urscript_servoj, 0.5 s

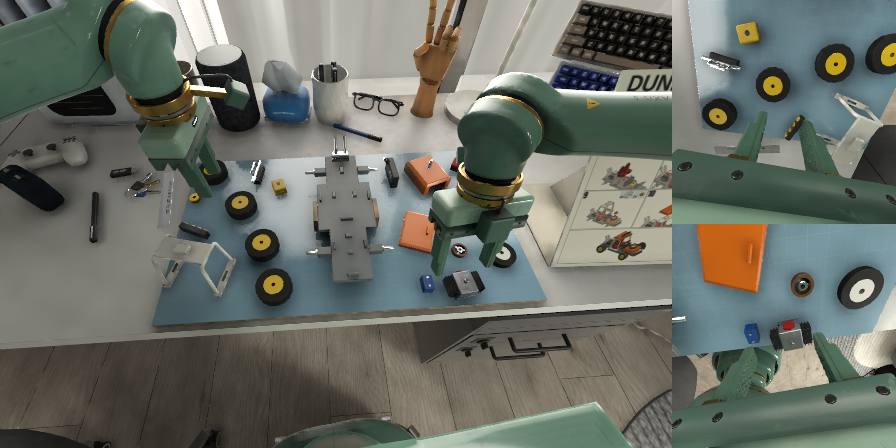R joints 102 57 -95 127 -116 111 33, 372 -230 70, -31 -1 -95, 2 -100 0, 68. L joints 104 32 -85 96 -129 114 -75, 555 138 120, 0 -1 -100, -98 18 -1, 40. Torso joints 180. Base. Head -9 56. Camera 211 -12 459, 55 -9 -83, -16 -99 0
servoj([1.7824, 1.0003, -1.6616, 2.2206, -2.0285, 1.9344, 0.5704]) # right
rq_move(98) # right
servoj([1.8201, 0.5653, -1.4829, 1.6754, -2.2522, 1.9949, -1.3024]) # left
rq_move(163) # left
set_torso([0.180])
set_base([0.000, 0.000, 0.0000])
set_head([-0.1628, 0.9773])

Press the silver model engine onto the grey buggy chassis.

servoj([1.7662, 1.0552, -1.6762, 2.2782, -2.0275, 1.9397, 0.5621]) # right
servoj([1.8202, 0.5641, -1.4838, 1.6750, -2.2530, 1.9949, -1.3018]) # left
set_base([0.000, 0.000, 0.0004])
